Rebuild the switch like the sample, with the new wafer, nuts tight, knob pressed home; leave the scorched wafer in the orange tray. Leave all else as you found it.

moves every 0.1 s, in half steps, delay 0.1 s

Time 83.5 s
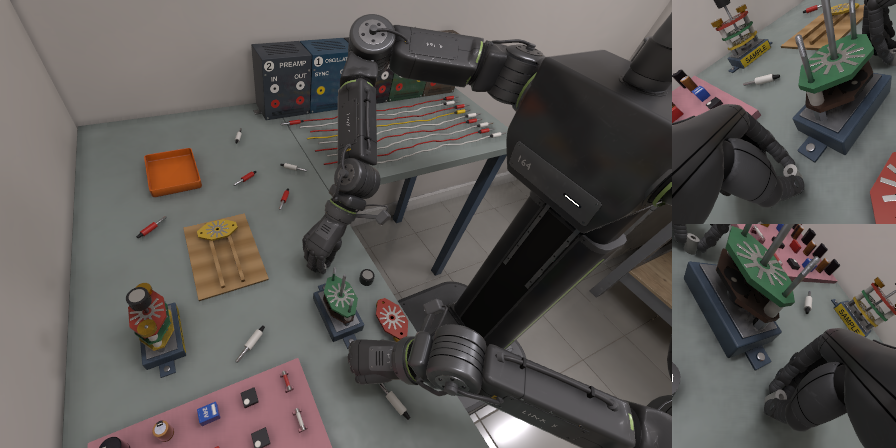C547 R509647358501600498435499424005t513528604i517546605m503546606r489540603l476541592e527565442 L527647311500595532600500499002t513473605i513452605m506463556r492466550l482466545e621604271

Rt500505499i500499500m500497499 L501498502t501495499i501505499r500499499
Rt500502500m500499500 Lt500498500i500502500r500500499
R501496502t500499500i500501500m500501500r500501500l500501500 L501496502t500501500i500499500r500501500
Rt500499500m500501500r500502500l500502500 Lt500501500r500500501
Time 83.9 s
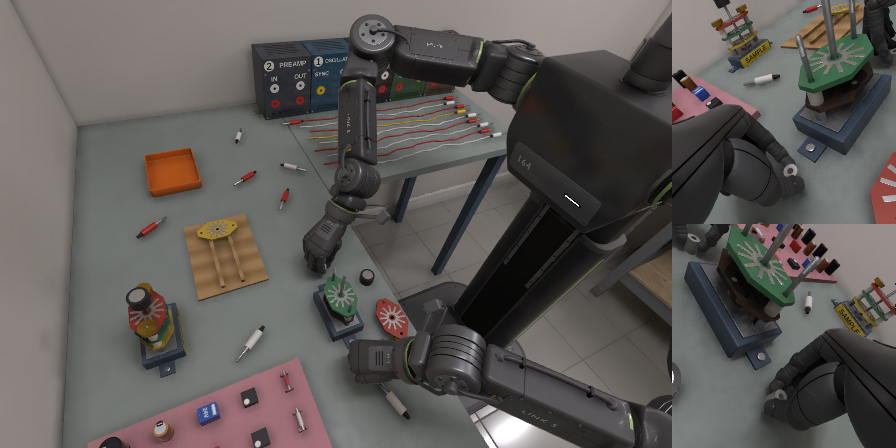C547 R509647358501600498435499424006t513528605i517546606m503547606r489540603l476541592e527565442 L527647311500595531600500499003t513473605i513452606m506463556r492465550l482466545e621604271

R501496502t500498500i500502500m500502500r500503500l500503500 L503494501t500502499i500498499
R503496501t500497500i500503500m500503500r500503500l500503500 Lt500502500i499497500
R503494501t500495500i500508500m500507500r500507500l500507500 L503494501t500505500i499493500m500500501r500500501l500500501
R503492501t500490500i500512500m500512499r500516500l500514500 L501492502t500506500i499492500m500501503r500500502
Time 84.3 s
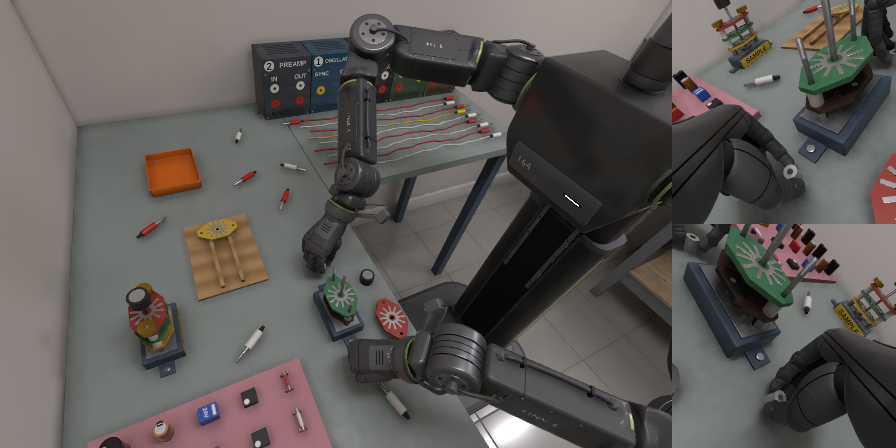C547 R509647358501600498435499424011t513525605i517548606m503549606r489542602l476544592e527565442 L527647311500595531600500499006t513475604i513450605m506463556r492465551l482466545e621603271

R501476502t500486500i500516500m500515499r500519500l500521500 L501480502t500504500l500500501
R500454500t500484499i500517499m500517499r501519500l500522500 L501462502m500501503l500500501
R500420500t500483500i500518500m500518500r501518500l500518499 L503432501m500500502r500500502l500500501
R503396498t500486500i500514500m500515500r500517500l501515497e511428512 L506410499m500500502l500500501
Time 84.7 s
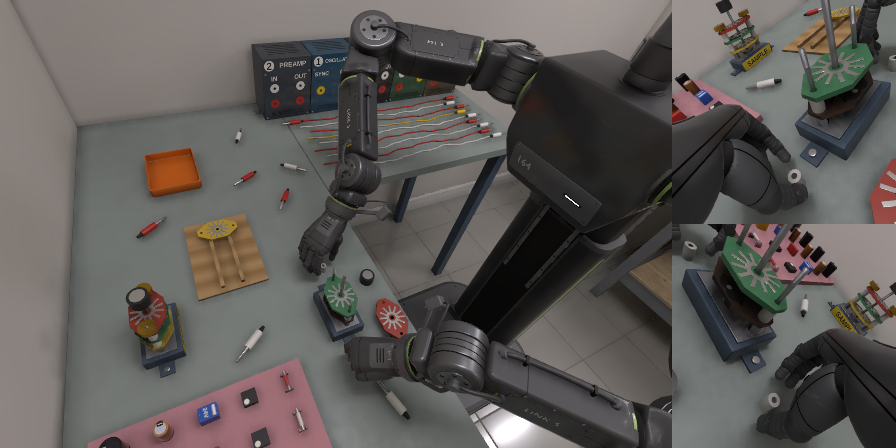C547 R509643358501600498435499424041t513512605i518565606m503565605r489562603l476565593e528563443 L527644311500595531600500499014t512480605i512442605m506464559r492465552l482466547e621602271

R507390492t500492500i500509500m500509500r500513499e513426507 L516398491498500501500m500500502l500500501
R507402484e511436496 L527402483497500499500r500501502l501501503
R509426474500508500500l500502499e505456481 L542408472496500500500
R511446466500516500500r500501500 L555416462493500499500m499499501l500500501
